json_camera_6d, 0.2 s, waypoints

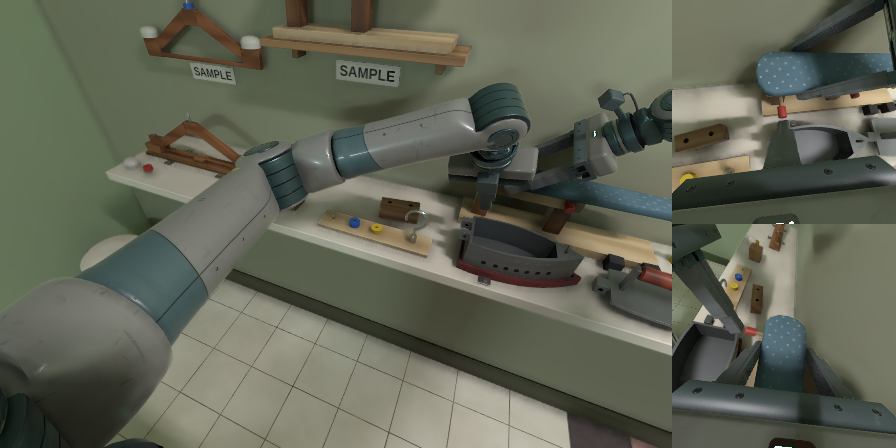R 391 -109 688, -57 24 78, 42 -74 53, 81. L 310 -44 653, 35 39 85, 89 14 -43, 0. Base. Camera 1323, 0 -76 -65
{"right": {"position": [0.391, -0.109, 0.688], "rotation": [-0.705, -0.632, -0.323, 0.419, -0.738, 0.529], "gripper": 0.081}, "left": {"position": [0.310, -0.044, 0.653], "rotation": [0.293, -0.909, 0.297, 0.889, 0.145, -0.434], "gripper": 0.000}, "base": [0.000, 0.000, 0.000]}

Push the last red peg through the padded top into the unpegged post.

{"right": {"position": [0.392, -0.103, 0.691], "rotation": [-0.710, -0.633, -0.307, 0.418, -0.731, 0.539], "gripper": 0.071}, "left": {"position": [0.312, -0.046, 0.654], "rotation": [0.294, -0.908, 0.297, 0.889, 0.145, -0.434], "gripper": 0.000}, "base": [0.000, 0.000, 0.000]}
